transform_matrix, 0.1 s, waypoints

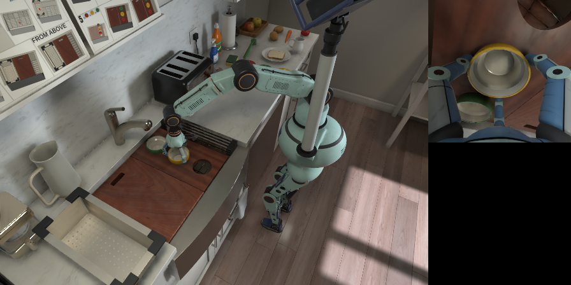R 482 448 244, 0 0 -100, -1 100 0, 98, tips 0 -58 147, 50 26 146, -50 26 147. Base. Camera -139 1147 1299, 35 -59 -73, -87 -50 -1
matrix: -1.000 -0.008 -0.004 0.482 -0.008 1.000 -0.004 0.448 0.004 -0.004 -1.000 0.244; gripper: 0.098; thumb: 0.000 -0.058 0.147; index: 0.050 0.026 0.146; middle: -0.050 0.026 0.147
base: 0.000 0.000 0.000

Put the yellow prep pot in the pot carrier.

matrix: -1.000 0.000 -0.004 0.482 0.000 1.000 -0.004 0.448 0.004 -0.004 -1.000 0.243; gripper: 0.102; thumb: 0.000 -0.061 0.147; index: 0.053 0.028 0.147; middle: -0.052 0.028 0.147
base: 0.000 -0.001 0.000
